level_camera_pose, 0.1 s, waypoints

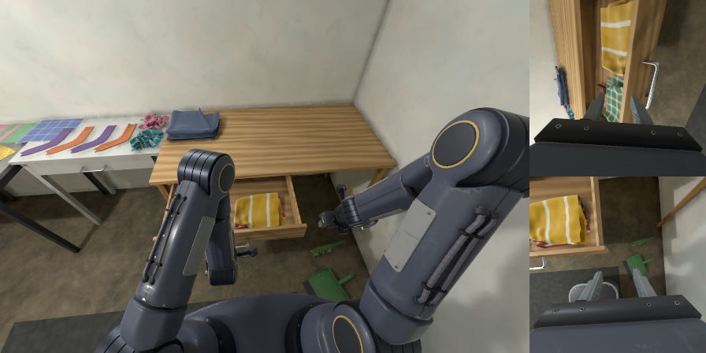R 234 674 361, -3 94 34, 100 0 10, 55. L -133 752 349, -8 64 76, 6 77 -64, 47. Base. Head -6 49. Camera 1598, 0 75 66, 100 0 0
R559668340497594534600500510055 L467688337492564576506577436047 B500500500 E500500

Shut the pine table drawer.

R558668340 L467689337 E498500
